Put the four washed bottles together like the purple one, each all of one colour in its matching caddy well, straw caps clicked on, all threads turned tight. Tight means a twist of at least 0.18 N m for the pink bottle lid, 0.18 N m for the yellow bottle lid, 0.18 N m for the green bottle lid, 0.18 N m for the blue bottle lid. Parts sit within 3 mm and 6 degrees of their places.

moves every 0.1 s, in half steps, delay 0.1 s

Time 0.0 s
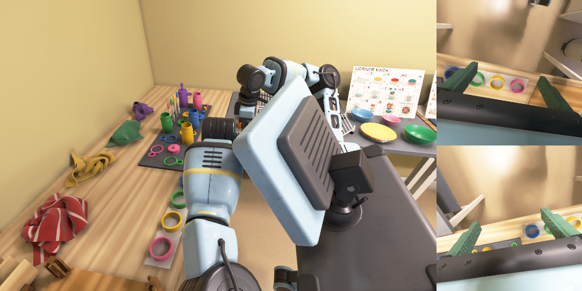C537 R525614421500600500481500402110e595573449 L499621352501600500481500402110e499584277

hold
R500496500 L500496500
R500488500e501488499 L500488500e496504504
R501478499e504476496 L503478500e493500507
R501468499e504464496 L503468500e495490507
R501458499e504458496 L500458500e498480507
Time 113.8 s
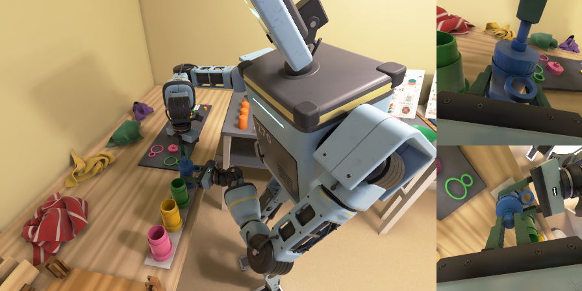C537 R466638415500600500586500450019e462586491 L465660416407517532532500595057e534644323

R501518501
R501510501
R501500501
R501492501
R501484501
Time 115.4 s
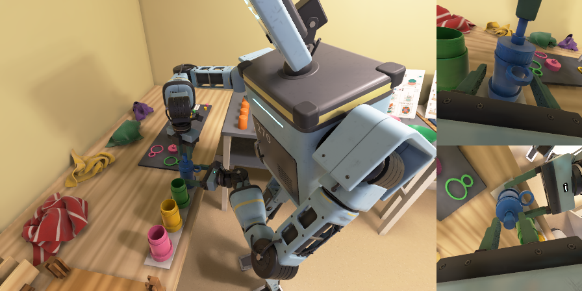C537 R466637415500600500586500450036e462586492 L474660413407518532532500595080e540647318

R500474500500498500500 L552500453
R499474501500488500500 L524500440e520488442
R494480505500476500500 L495500426e508476431
R482492522500458500500 L482500420e507470427
R470504541500440500540 L480500424e509470433
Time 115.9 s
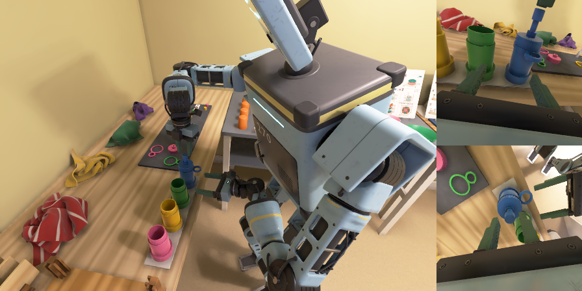C537 R466632416500600500591500458036e462583492 L482659399407517532532500595080e546645305

R457520560500436500540 L485498441e508476449
R447536572500440500540 L489498461e506484468
R445546576500444500527 L494500481e504492486
R445550574500444500500 Le500498497
R448556568500440500500
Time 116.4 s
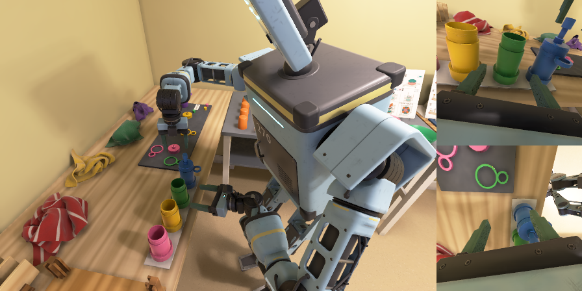C537 R453639432501600500599499513078e471583507 L479659385407518532532500595080e548639292

R454562563500434503500
R466564546500432503500
R477562531500436500500e508508506
R488546516500452500500e501506499
R496528504500470503500e500504500
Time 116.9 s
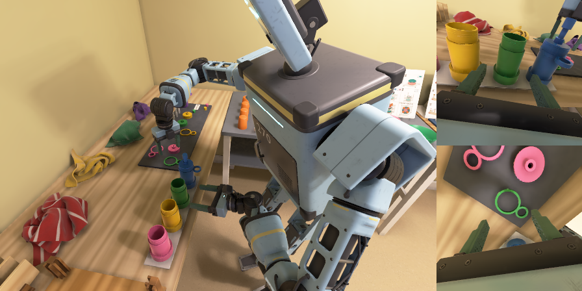C537 R442657448501600500571499570078e478586513 L479659385407517532532500595080e548639292

R500514500
R500502500500496500500
hold
hold
R499516501 L487502504
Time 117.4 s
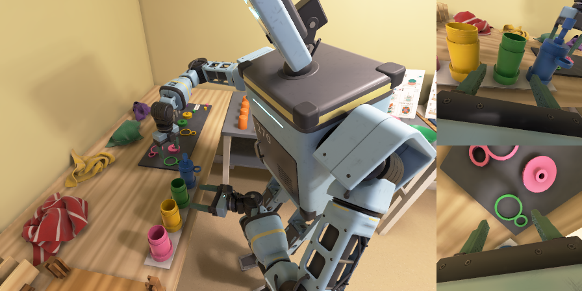C537 R442659448500600500564500577078e478586513 L479659385407517532532500595080e548639292

R496534501 L473502508
R497548500 L457502515
R499552499 L449502519
R500542500 L447500518
R501530501 L448500517
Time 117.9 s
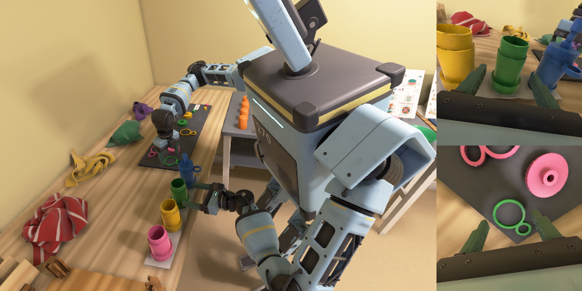C537 R441670448501600500564499577078e477591511 L468660388407517532532500595080e541639298

R500516500 L458500513
L471500510
L486498505
L497500500500498500500
hold
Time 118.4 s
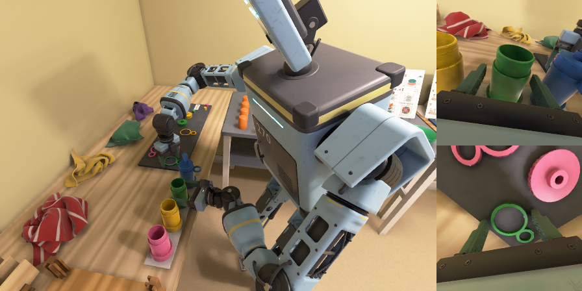C537 R441673448500600500564500577078e477592511 L460660391407517532532500595080e537638301

R500498500500500500480 L500500500500500500470
hold
R500500500
hold
R500500500500500500492
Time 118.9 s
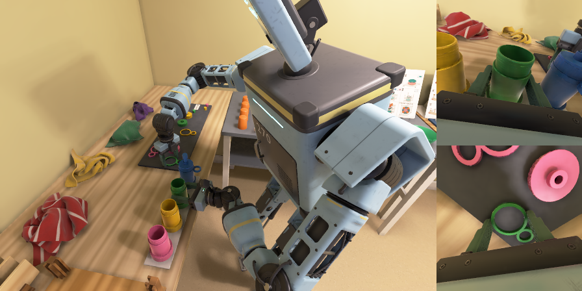C537 R441673448500600500564500577063e477592511 L460660391407517531532500595058e537638301

hold
hold
R500500500500500500504 L500500500500500500490
hold
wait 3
R500486500
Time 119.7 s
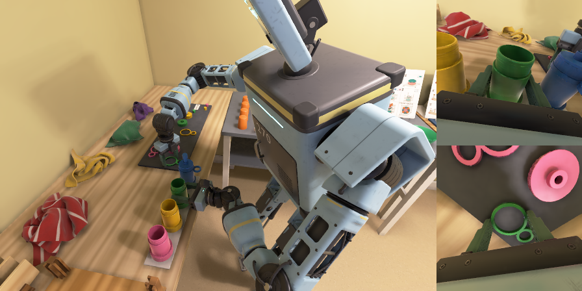C537 R441673448500600500564500577063e477592511 L460660391407517531532500595057e537638301

R500466500
R500442497
R499422493
R500410482500500500500
R499408466e484470488
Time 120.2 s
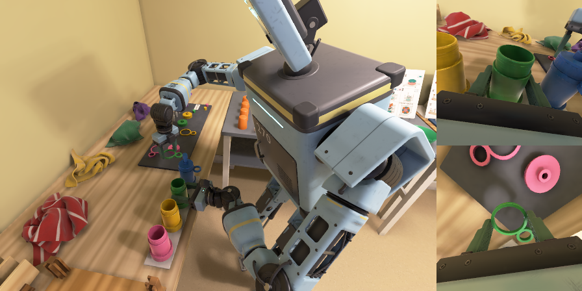C537 R441656446500600500564500577063e477586513 L460660391407517531532500595057e537638301

R499418445
R500436428
R502464415
R502482404
R508494398
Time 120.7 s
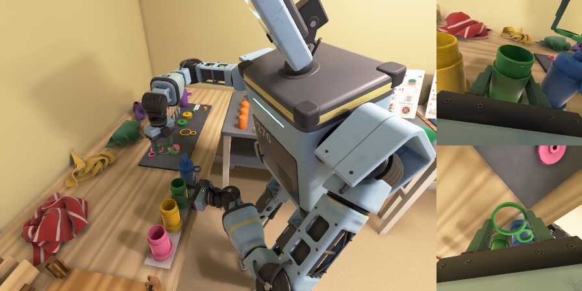C537 R442641428500600500564500577063e468583503 L460660391407517531532500595057e537638301

R517498399e458504417
R532498404e463500420
R544498412
R557500419
R562500428
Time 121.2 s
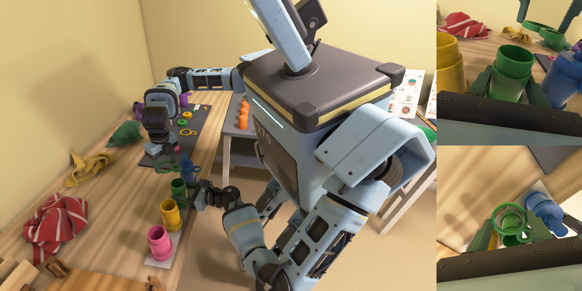C537 R452640399500600500564500577063e456586476 L460660391407517531532500595057e537639301

R554506446
R542510463
R524516479
R509518492499498499500
R501512499
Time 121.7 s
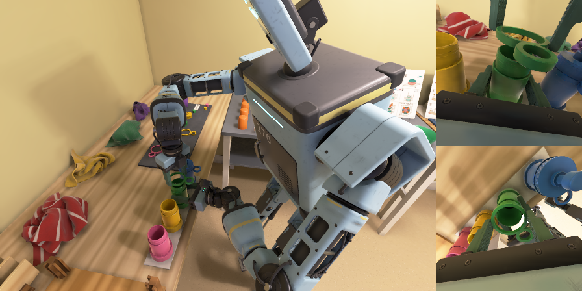C537 R461643390500600500564500577063e455589467 L460660391407517531532500595057e537638301

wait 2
R500500500
R500502500
R500506500
R500512500
R501514499
